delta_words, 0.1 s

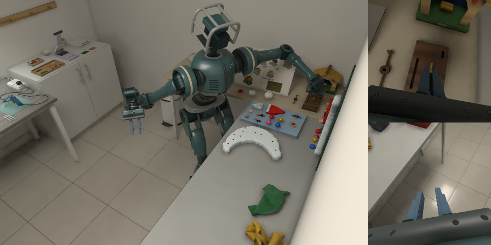R -307 920 1050, 11 74 -66, -99 0 -16, 25. L 827 1079 1528, 32 80 50, 84 0 -54, 4. Base. Camera 1148, -4 64 77, 100 6 0

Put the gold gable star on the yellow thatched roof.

R right 0 L up 10 tipaway 0 close 3 B500500500
